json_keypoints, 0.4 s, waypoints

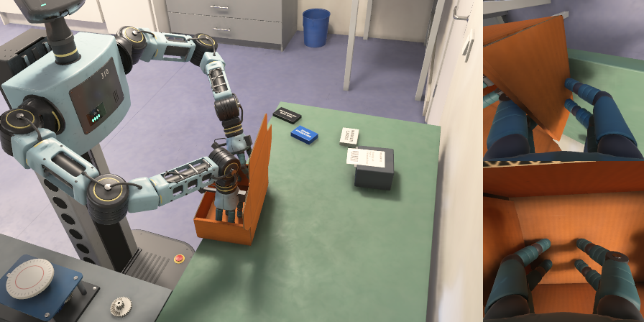R 503 -45 819, 0 0 -100, -9 100 0, 36, tips 19 -26 132, 19 26 131, -19 26 131, -19 -26 132. L 487 133 837, 39 -37 -84, 4 92 -39, 15, tips 18 8 130, 19 -24 130, -19 -21 130, -19 8 130. Base. Camera 896 -790 1770, -32 69 -65, 93 36 -7
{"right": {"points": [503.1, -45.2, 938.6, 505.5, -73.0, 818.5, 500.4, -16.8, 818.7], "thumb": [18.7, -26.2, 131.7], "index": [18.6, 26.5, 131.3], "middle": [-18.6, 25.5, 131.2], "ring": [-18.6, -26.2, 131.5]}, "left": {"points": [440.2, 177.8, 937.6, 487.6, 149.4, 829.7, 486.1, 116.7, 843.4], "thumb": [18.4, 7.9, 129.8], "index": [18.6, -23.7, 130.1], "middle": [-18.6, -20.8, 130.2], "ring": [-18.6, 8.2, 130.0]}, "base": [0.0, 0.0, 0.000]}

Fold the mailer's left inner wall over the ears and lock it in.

{"right": {"points": [501.2, -47.2, 927.2, 505.3, -73.7, 807.1, 500.2, -19.5, 807.3], "thumb": [17.6, -23.9, 130.6], "index": [18.6, 26.3, 132.1], "middle": [-18.6, 23.5, 130.9], "ring": [-18.6, -26.2, 131.3]}, "left": {"points": [439.5, 177.1, 947.1, 487.5, 142.5, 842.2, 486.6, 124.0, 849.8], "thumb": [18.3, -15.8, 114.8], "index": [18.6, 6.1, 117.5], "middle": [-18.6, 13.4, 112.3], "ring": [-18.6, -25.6, 104.9]}, "base": [-0.1, 0.2, 0.001]}
